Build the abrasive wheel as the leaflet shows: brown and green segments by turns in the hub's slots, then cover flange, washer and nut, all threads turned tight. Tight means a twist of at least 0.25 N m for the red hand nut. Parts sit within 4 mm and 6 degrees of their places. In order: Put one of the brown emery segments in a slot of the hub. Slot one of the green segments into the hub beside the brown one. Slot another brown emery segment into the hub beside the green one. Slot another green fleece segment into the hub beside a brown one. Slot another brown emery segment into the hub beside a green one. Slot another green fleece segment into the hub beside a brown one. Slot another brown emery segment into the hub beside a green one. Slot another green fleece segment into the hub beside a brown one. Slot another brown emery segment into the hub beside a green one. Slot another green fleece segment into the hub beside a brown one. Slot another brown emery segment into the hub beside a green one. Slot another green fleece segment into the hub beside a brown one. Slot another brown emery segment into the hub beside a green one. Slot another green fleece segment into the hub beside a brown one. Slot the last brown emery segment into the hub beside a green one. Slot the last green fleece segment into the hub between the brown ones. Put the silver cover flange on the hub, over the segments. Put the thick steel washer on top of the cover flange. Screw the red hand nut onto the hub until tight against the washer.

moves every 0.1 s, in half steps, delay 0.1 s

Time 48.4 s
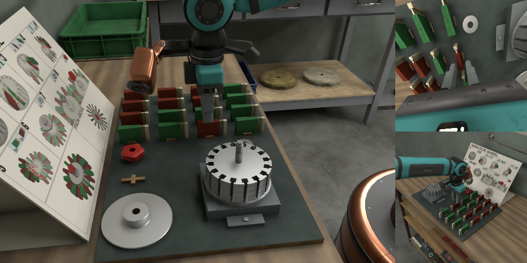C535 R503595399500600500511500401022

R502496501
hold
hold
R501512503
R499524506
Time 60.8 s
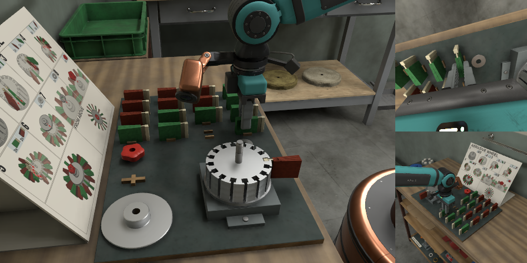C535 R524602403500600500511500401013

R503404493500490500500
R506400481500472500500
R510412467500452500500
R513442451500426500500
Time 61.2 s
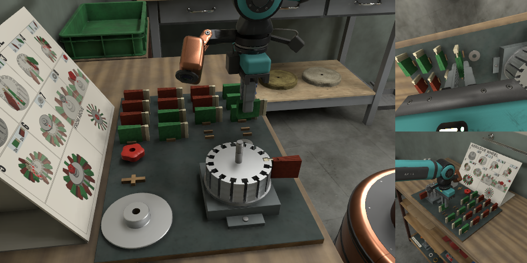C535 R524589402500600500516500401013

R516468439500408500500
R518488431500396500500
R519494428498392499500
R519498428498390499500
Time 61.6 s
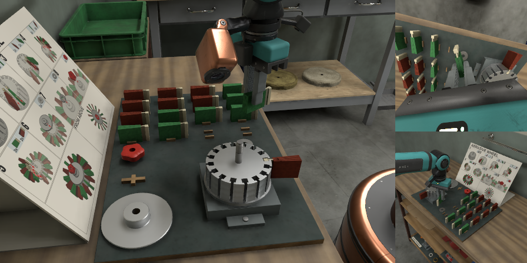C535 R526582393500600501559501419013

R521498428498390499500
R522498427498390499500
R520498426500390500500
R519498428500390500500
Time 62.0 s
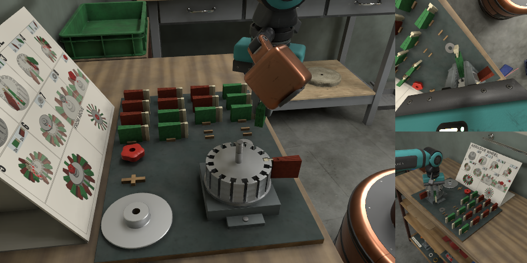C535 R529582381500600500595500468013

R519498428500390500500
R519496428498388499500
R519496428499388497500
R520498426501388498500
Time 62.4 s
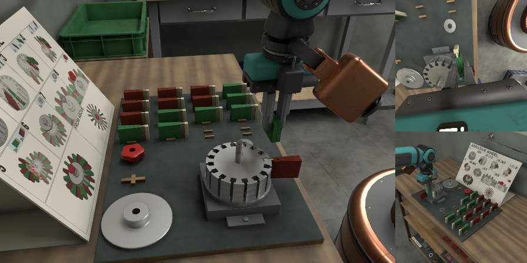C535 R532582369499600500596500529013

R519500428500390500500
R520500430500396500500
R518502436500404500500
R514502449500424500500
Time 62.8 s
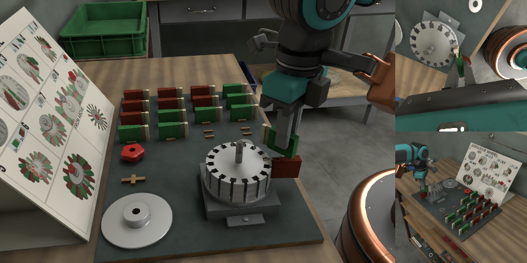C535 R534582358500600500562500579013

R511502466500444500500
R506500481
hold
hold
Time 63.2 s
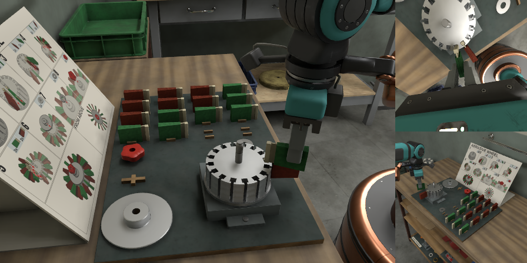C535 R536583351500600500530500595013

hold
hold
R503500503
R503504503
R501510503
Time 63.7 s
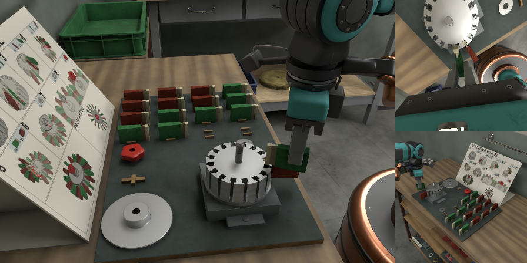C535 R536583350500600500528500596013

R502516501
R502528501
R504536502
R502542501
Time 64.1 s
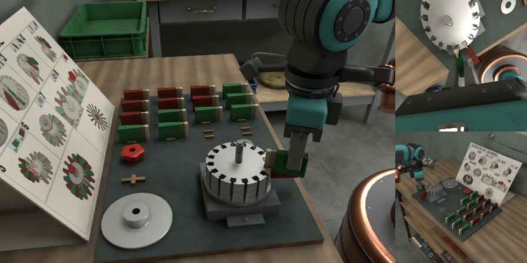C535 R536586350500600500528500596013

R502542501
R502534501
R501524503
R501512503
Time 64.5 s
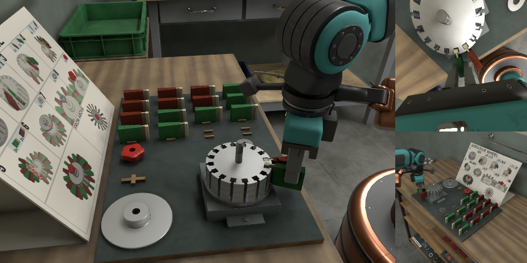C535 R536593350500600500528500596013

hold
hold
hold
R504498502500500500510
R504498502500500500509
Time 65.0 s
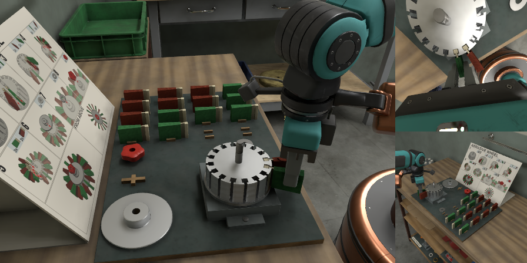C535 R536594350500600500528500596013

hold
hold
R502494501
R502474501
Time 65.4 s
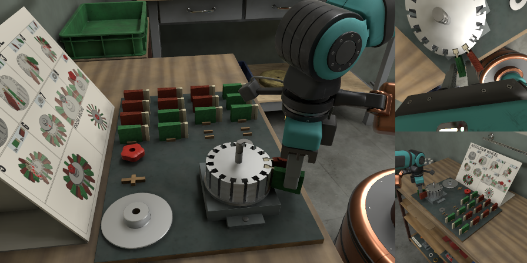C535 R536594350500600500528500596022

R501456503
R499450506500502500500
R497458512500510500500
R488474527500528500500
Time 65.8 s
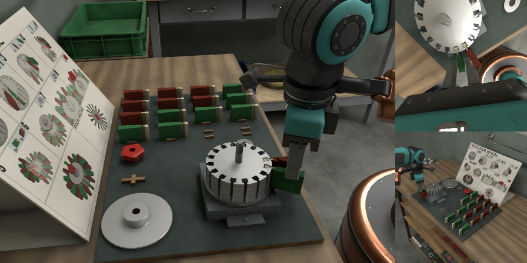C535 R536589351500600500529500596022

R478486549500548500500
R467492573500572500500
R459496591500592500500
R453496604499604502500
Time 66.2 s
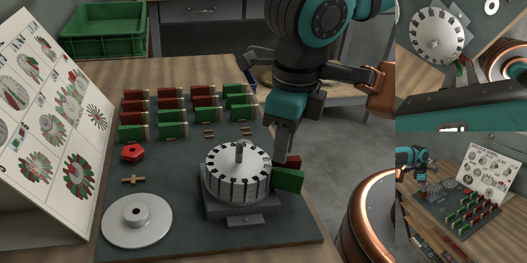C535 R532587358500600500554499584022

R451498610499610502500
R450500611499610502500
R450502611500610500500
R450506611500610500500
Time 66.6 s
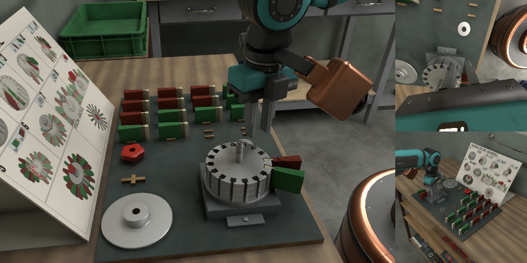C535 R524587375500600500592500538022

R448508611500612500500
R451512610502612501500
R451514610502612501500
R451518610502610501500
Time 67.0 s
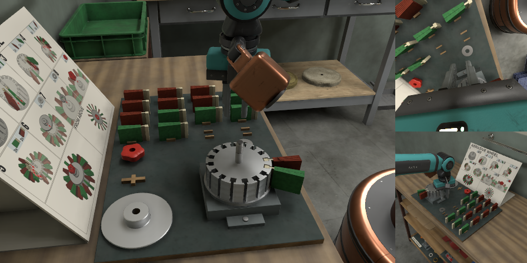C535 R516588393501600499597499477022

R448518611502610501500
R448518611501610503500
R449518609502610501500
R453516604502606501500
